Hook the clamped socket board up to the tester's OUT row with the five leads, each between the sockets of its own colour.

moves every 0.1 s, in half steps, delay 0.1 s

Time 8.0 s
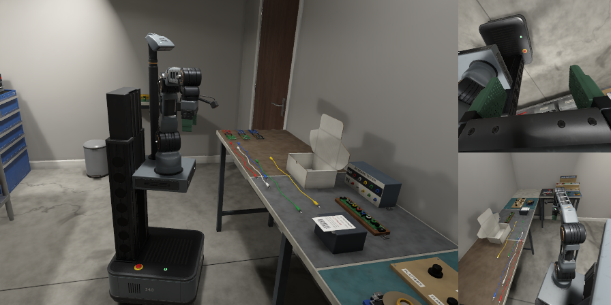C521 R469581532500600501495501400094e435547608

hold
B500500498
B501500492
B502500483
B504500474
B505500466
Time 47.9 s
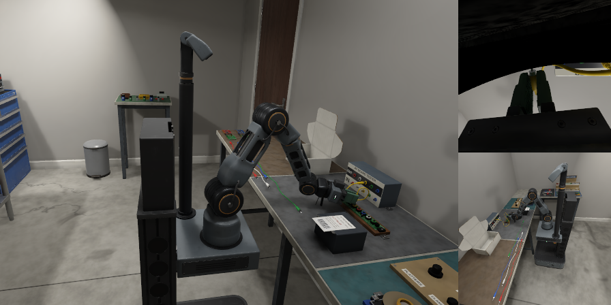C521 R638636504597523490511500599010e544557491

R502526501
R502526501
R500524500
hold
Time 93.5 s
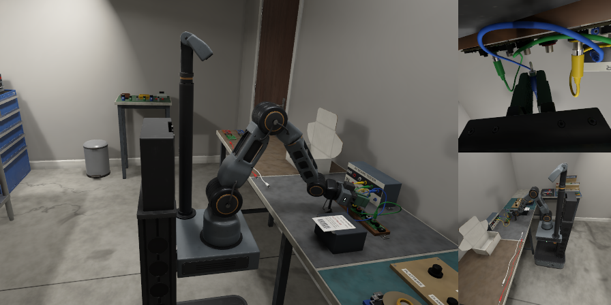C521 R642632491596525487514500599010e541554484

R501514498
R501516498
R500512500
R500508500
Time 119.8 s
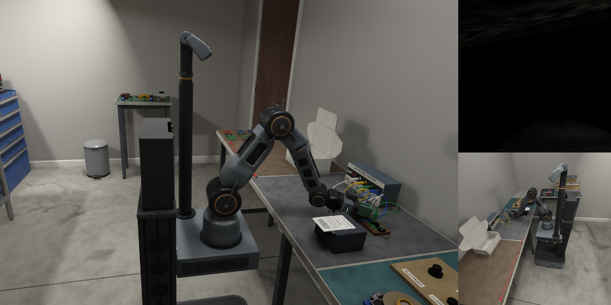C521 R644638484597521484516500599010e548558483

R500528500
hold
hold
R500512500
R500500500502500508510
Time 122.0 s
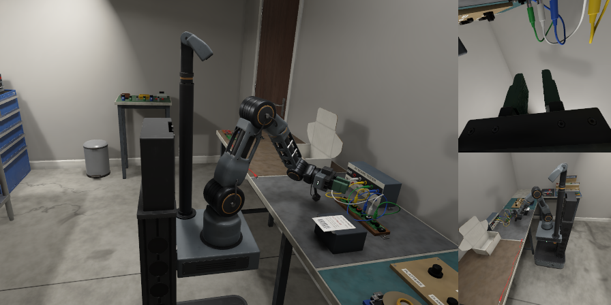C521 R618617493573506432568499573024e533553495

R419500563521578516500
R419506566535574519500
R422508569544568515500
R425512571552566510500
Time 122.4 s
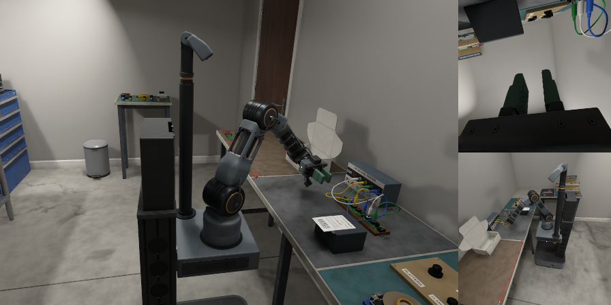C521 R601617506527526407596500528024e536557504

R427512572554564506500
R429512573556562501500
R432512577556560494500
R432510579555562486500
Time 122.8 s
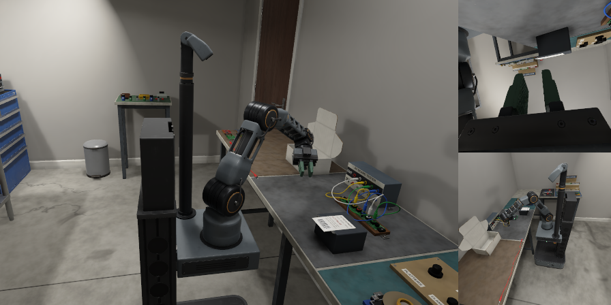C521 R586619521487560421599499484024e536557504

R434510580553564481500
R436508581552564476500
R440508581547562471500
R444506579543564466500
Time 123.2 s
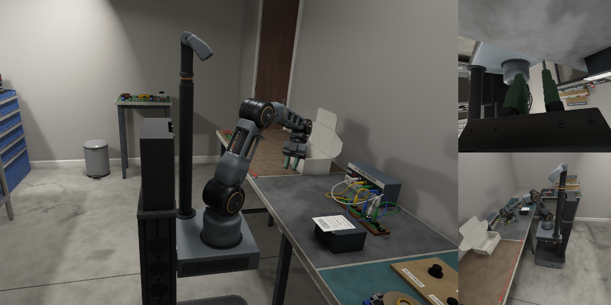C521 R573621537472586458582499443024e529553499

R446506575538566464500
R452506568531570464500
R459506560522574467500
R466508550515576472500
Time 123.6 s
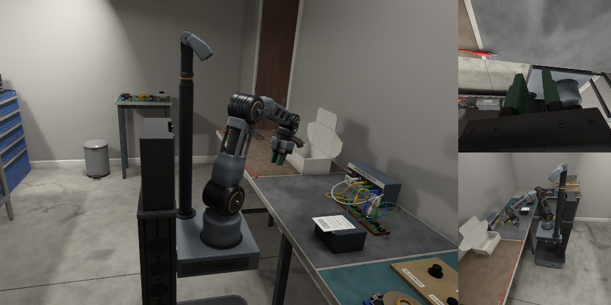C521 R562622552485598491547499412024e519549491

R469510545509578475500
R473510538504580480500
R475510534501580480500
R478510529498580483500
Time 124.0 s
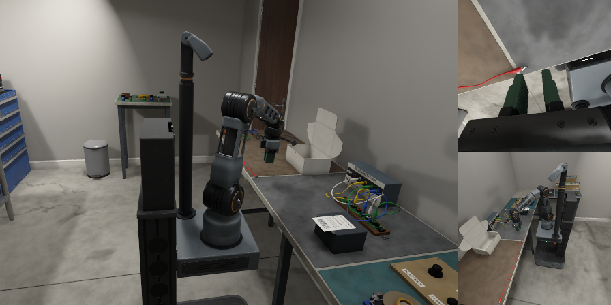C521 R556624561501600499493499400024e515548491

R479512527496582486500
R477512526495582488500
R475510525492582489500
R476510523490580490500
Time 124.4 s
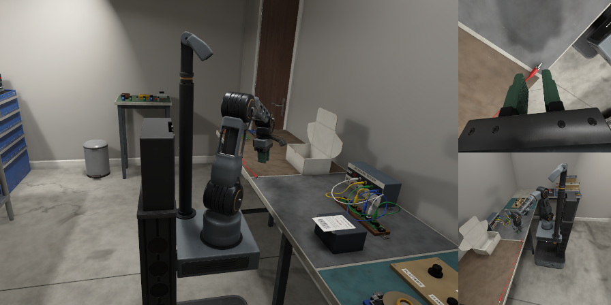C521 R551627566509599492440500420024e516549497

R476512523489580492500
R478520520490572493500
R482528517491560495500
R487532511494536499500
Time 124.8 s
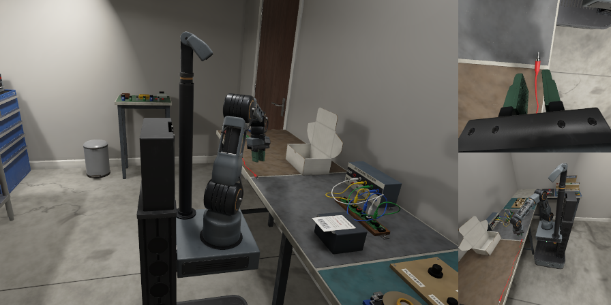C521 R546630571508598480407500463024e517553506

R494532506498516499500
R500522500
R501510498500500500500
hold
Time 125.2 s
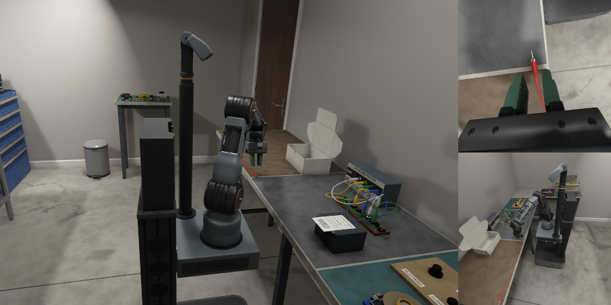C521 R545635572507597477403500474024e518554508

hold
R501516498500502500500
R504532497
R505544496500502500500
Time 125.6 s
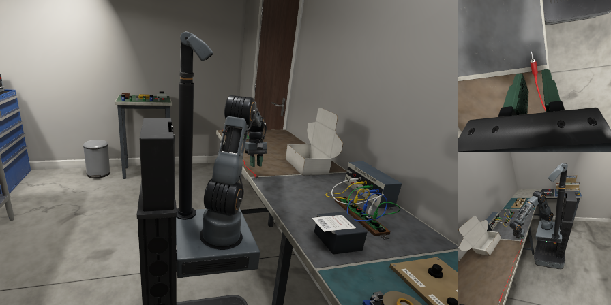C521 R545638571506597476403500474024e518555510

R505542496500502500500
R502536496
R501528498
R500520500
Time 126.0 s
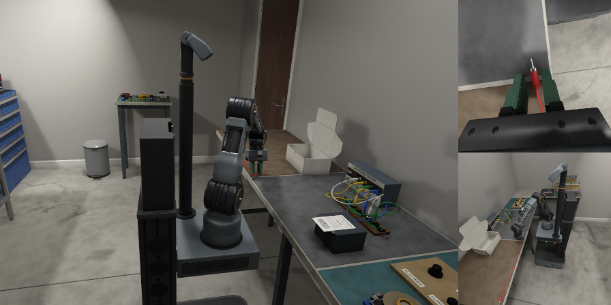C521 R546646571506597476403500476024e519556512

R500516500
R500510500
R500504500
hold
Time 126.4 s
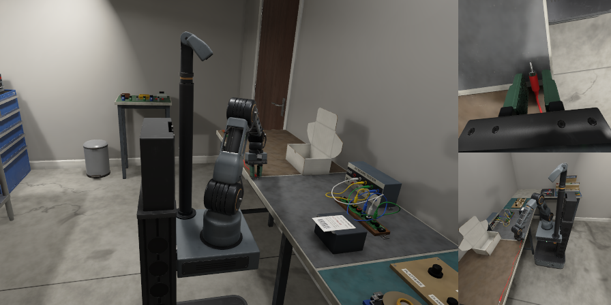C521 R546649571506597476403500475024e520557513

R500500500500500500476
hold
hold
hold
hold
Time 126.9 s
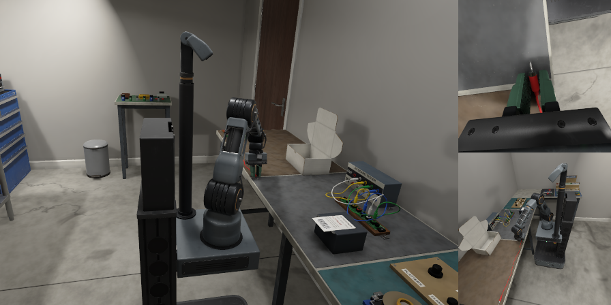C521 R546649571506597476403500475011e520557513

hold
hold
hold
R500480500
R505460498
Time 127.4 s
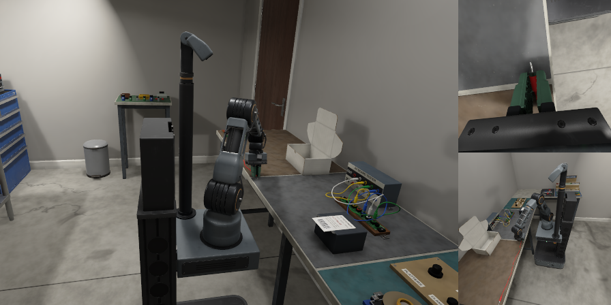C521 R546647571506597476403500475010e519556513

R526444494500488500500
R550446488500476500500
R577458483500464500500
R596472477500454500500
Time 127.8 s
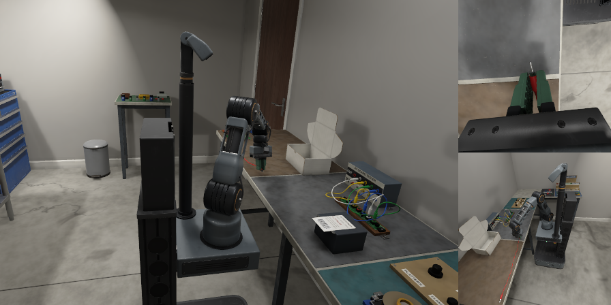C521 R555637569509597478408500461010e521554508

R606482475501450498500
R606482475501448498500
R605482477501448498500
R606482475498448499500
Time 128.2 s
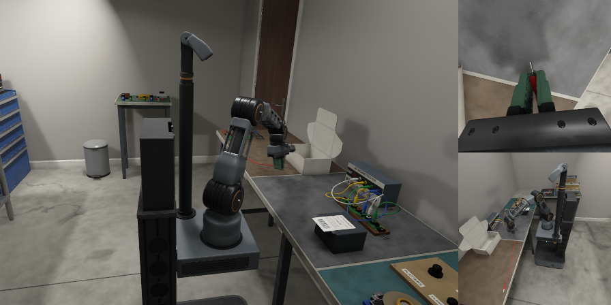C521 R577633564516597483428500430010e526554505

R606484475498448499500
R605484477501448498500
R607486478501448498500
R605484477499450497500
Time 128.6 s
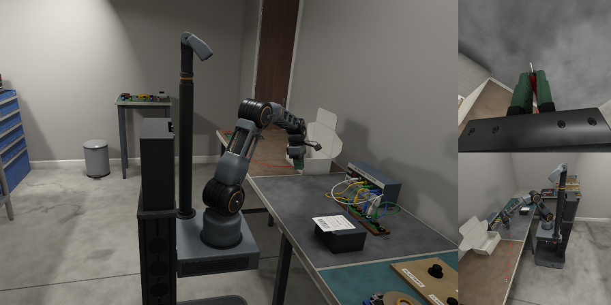C521 R599630559521597491459500409010e533556504

R605486477498448499500
R604486476500448500500
R604488476500448500500
R603488478499450497500
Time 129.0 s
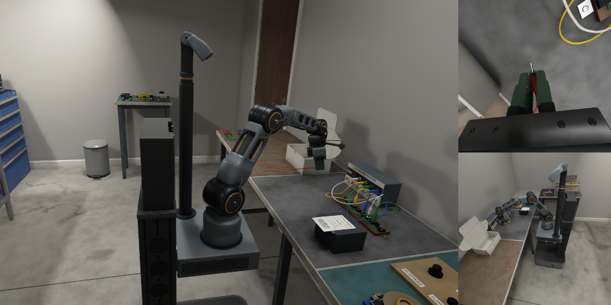C521 R621627554522597499494500400010e544561504

R597494480499454497500
R585502485500460500500
R569518494500472500500
R552532501500486500500
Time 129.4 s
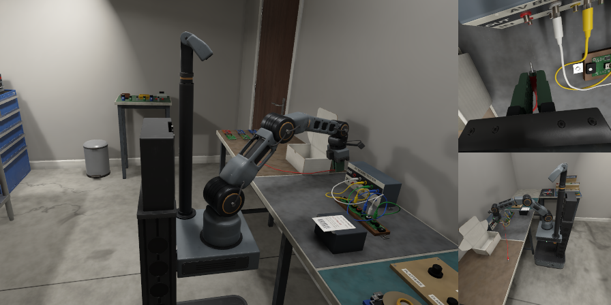C521 R639628551522597505522500402010e556570505

R536534506
R523528503
R512516504
hold
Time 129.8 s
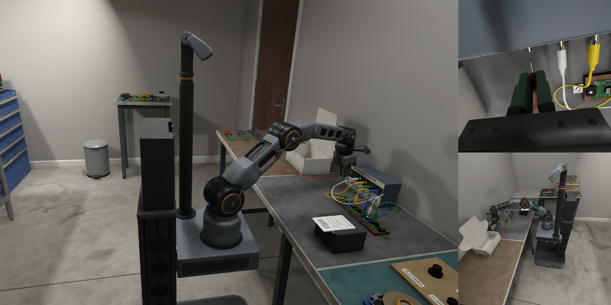C521 R645634552522597506524500403010e561576507

hold
hold
R507500499
R515498501501498498500
R515500501
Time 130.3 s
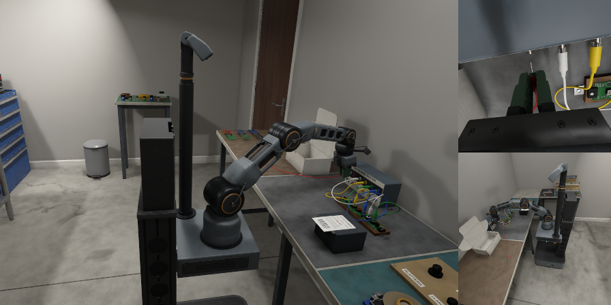C521 R646633552522597506524500403010e562577507

R511500501
R509500500
R508500502
R506500501
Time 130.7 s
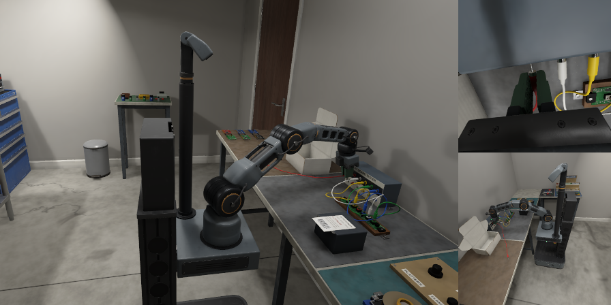C521 R648633552523597506525500403010e563579508

hold
hold
hold
R508500502
R513500505
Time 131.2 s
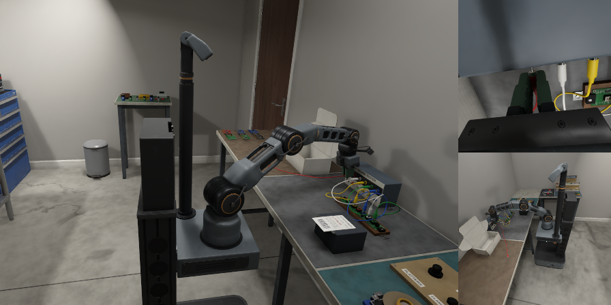C521 R648633552522597506525500403010e564580508

R518500505
R518500505
R521500507
R521500507
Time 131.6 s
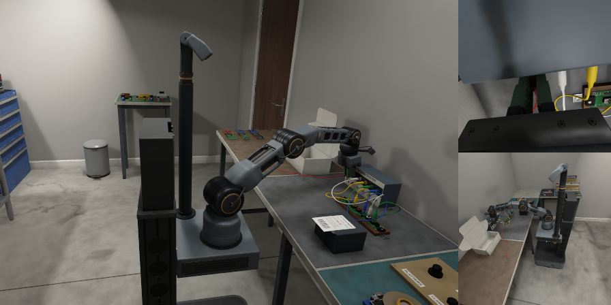C521 R651633553522597506525500403010e566585509

R520500506
hold
hold
R507500504
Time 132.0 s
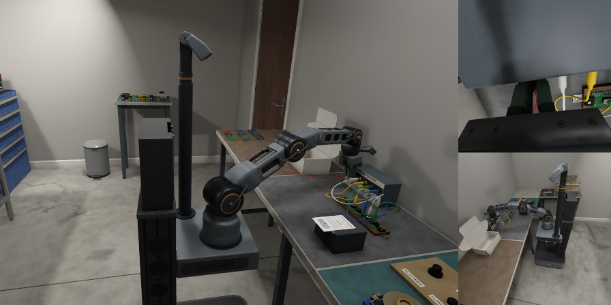C521 R651633553520598505524500403010e567587510

R499500502501500494510
R497500501500500496508
hold
hold
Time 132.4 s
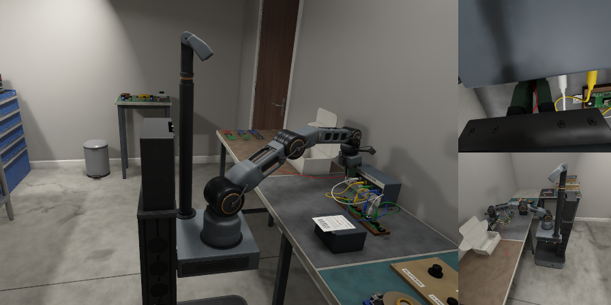C521 R651634553522597505524500403010e566584509

R500498500
hold
R500496500
R495480497
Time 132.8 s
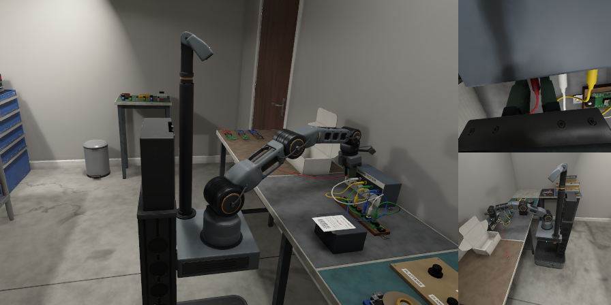C521 R651633553523597505524500403018e566583509

R486462497
R471444496500498500500
R455438499499494502506
R431440518500484504500
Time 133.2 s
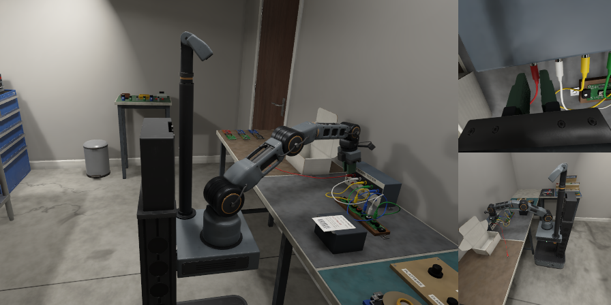C521 R647625553523597506525500403018e561576507

R413448539499474506500
R404460555496464507500
R403470562497458505500
R405482567499454502500
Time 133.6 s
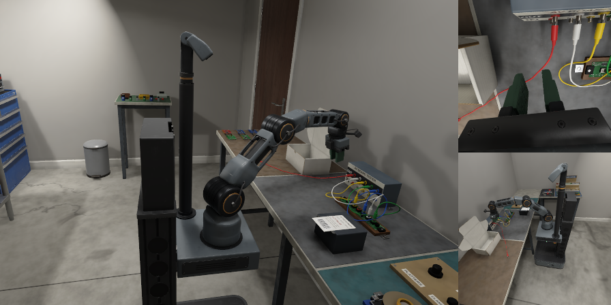C521 R629615561517598508545500410024e550567508

R405490571500452500500
R406498574504448497500
R407504575506446497500
R407506575507444495500
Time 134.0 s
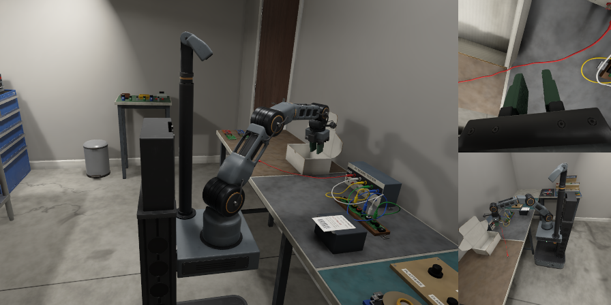C521 R609613576514598515573500432024e540561509

R409508576508442493500
R411512577509442496500
R408514578508438498500
R409520576507436499500
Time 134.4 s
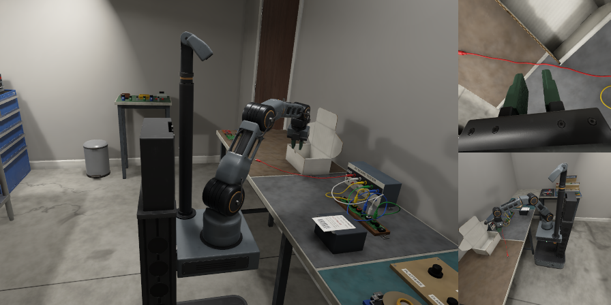C521 R590615592509596526595500468024e534560512

R409524576504432500500
R412528575500426500500
R413532573498422499500
R415534570496420500500
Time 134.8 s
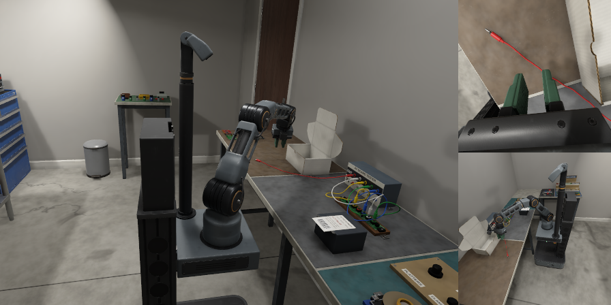C521 R571620608495596529598500518024e532565521

R419536566493420496500
R429542560493428496500
R445546548495444497500
R470544527498466499500
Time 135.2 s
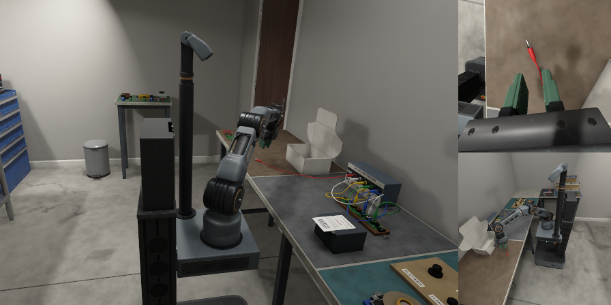C521 R555629621483597518575500566024e531578534

R487538511
R497522501
hold
hold
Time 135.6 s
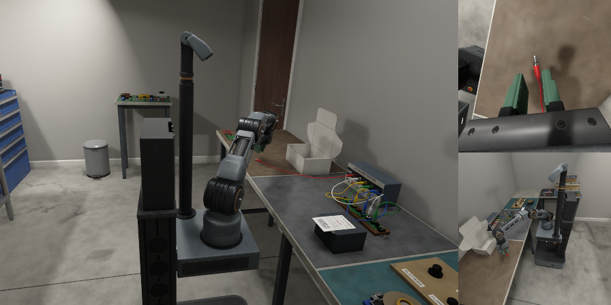C521 R552635623482597516568500574024e531580536

hold
hold
R503516499
R504534497
R505546498500502500500
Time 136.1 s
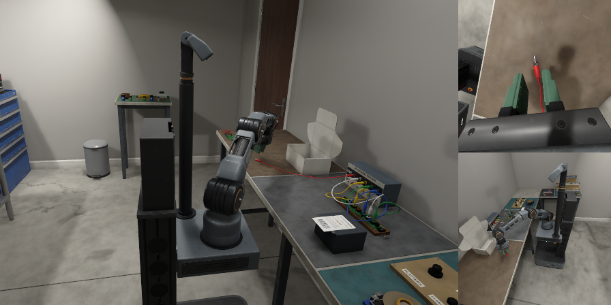C521 R553637623482597516568500573024e531580536

R504544497
R504538497500502500500
R501530498
R500522500
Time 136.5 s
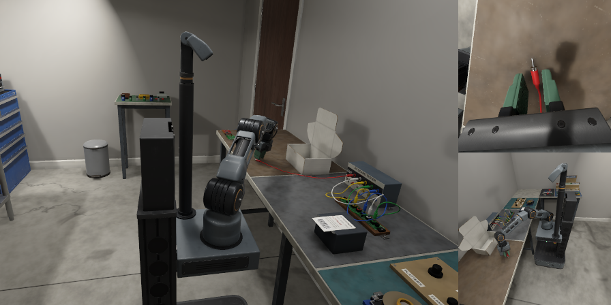C521 R554646623482597516569500573024e532581537

R500518500
R500510500
hold
hold
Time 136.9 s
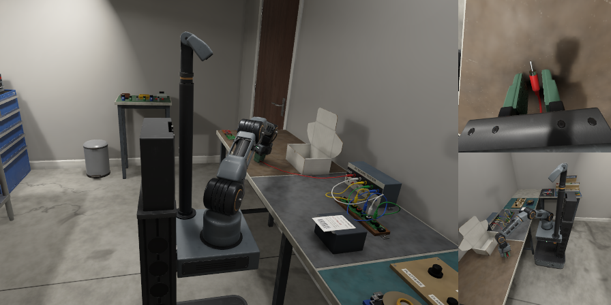C521 R554649623482597516569500572024e532582537

R500498500500500500476
hold
hold
R500500500
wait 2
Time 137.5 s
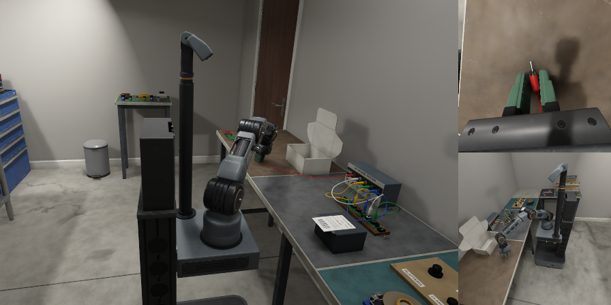C521 R554649623482597516569500572011e532582537

hold
hold
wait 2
R500478500
R503456495499500497500
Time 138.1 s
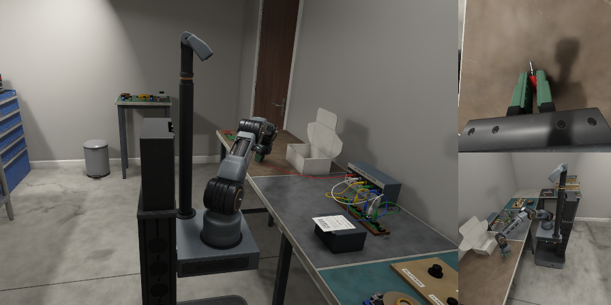C521 R554648623482597516569501572010e532582537

R516438475493498492500
R532436454484494483500
R550440432476490473500
R562450415471488466500
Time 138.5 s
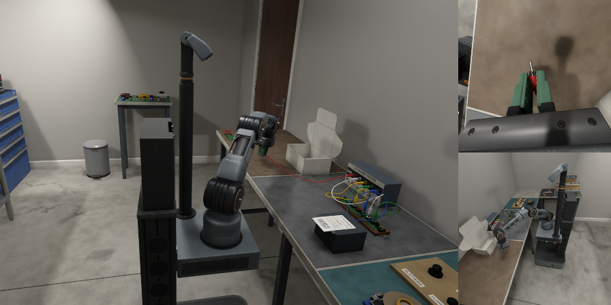C521 R560635614493600507566499575010e531576533

R569456405468486462500
R572454405467486460500
R570454408467486460500
R569452410470486459500
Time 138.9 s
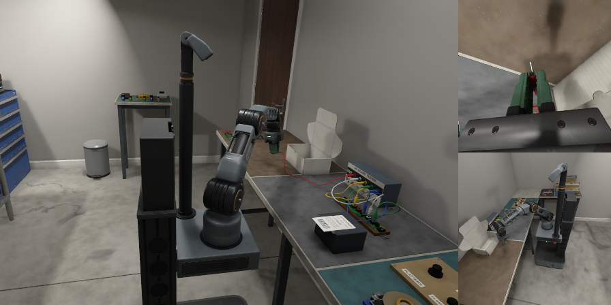C521 R574625595520597486558500582010e529568525

R570452408473486458500
R571452406473486458500
R569458405475486462500
R567464404479486464500
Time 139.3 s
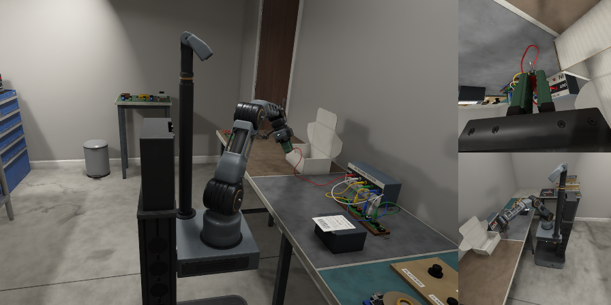C521 R588616577548583473549500587010e527559515

R566470402480486465500
R566474402484486466500
R564480403487484470500
R563484400487484473500
